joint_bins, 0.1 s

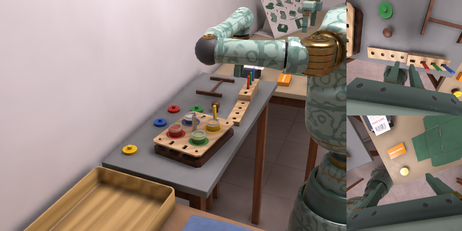R joints 149 79 -125 117 146 -123 71, 383 -400 224, 0 -1 -100, 14 -99 1, 110. L joints 98 30 -85 112 131 -117 136, 427 96 148, 0 1 -100, 26 -97 -1, 26. Torso joints 310. Base. Camera -338 1256 705, 62 -63 -47, -73 -68 -5

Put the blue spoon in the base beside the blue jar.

129 128 128 128 130 126 129 255 129 113 127 115 127 128 132 60 126 128 128 128
